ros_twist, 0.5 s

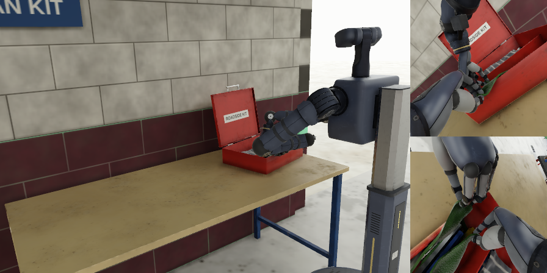R 574 45 83, 21 -21 -96, -40 87 -28, 0, tips 16 35 125, 18 51 126, 6 45 63, -10 43 56, -22 42 51. L 477 41 105, 48 5 -88, -87 -9 -48, 0, tips 16 -45 122, 20 -58 125, 4 -56 124, -13 -53 122, -28 -54 109. Base. Camera -775 1375 697, 80 -54 -25, -56 -82 -4

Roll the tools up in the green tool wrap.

right_twist: {linear: {x: -0.007, y: -0.002, z: -0.005}, angular: {x: -0.02, y: 0.04, z: -0.02}}
right_gripper: {position: 0.000}
right_thumb: {thumb_x: 0.000, thumb_y: 0.000, thumb_z: 0.000}
right_index: {index_x: 0.000, index_y: 0.000, index_z: 0.000}
right_middle: {middle_x: 0.000, middle_y: 0.000, middle_z: 0.000}
right_ring: {ring_x: 0.000, ring_y: 0.000, ring_z: 0.000}
right_little: {little_x: 0.000, little_y: 0.000, little_z: 0.000}
left_twist: {linear: {x: 0.000, y: 0.000, z: 0.000}, angular: {x: 0.00, y: 0.00, z: 0.00}}
left_gripper: {position: 0.000}
left_thumb: {thumb_x: 0.000, thumb_y: 0.000, thumb_z: 0.000}
left_index: {index_x: 0.000, index_y: 0.000, index_z: 0.000}
left_middle: {middle_x: 0.000, middle_y: 0.000, middle_z: 0.000}
left_ring: {ring_x: 0.000, ring_y: 0.000, ring_z: 0.000}
left_little: {little_x: 0.000, little_y: 0.000, little_z: 0.000}
cmd_vel: {linear: {x: 0.000, y: 0.000}, angular: {z: 0.000}}
